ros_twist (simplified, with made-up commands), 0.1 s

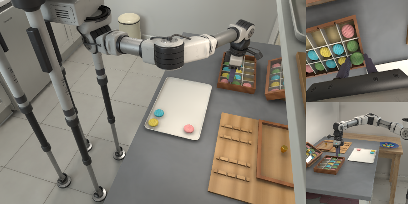R 787 163 65, 0 0 -100, 0 -100 0, 40. Base. Camera 738 -783 758, -24 68 -69, 95 31 -2

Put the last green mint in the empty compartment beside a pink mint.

twist: {linear: {x: 0.164, y: 0.141, z: -0.013}, angular: {x: 0.00, y: 0.00, z: 0.00}}
gripper: {position: 0.038}
cmd_vel: {linear: {x: 0.000, y: 0.000}, angular: {z: 0.00}}
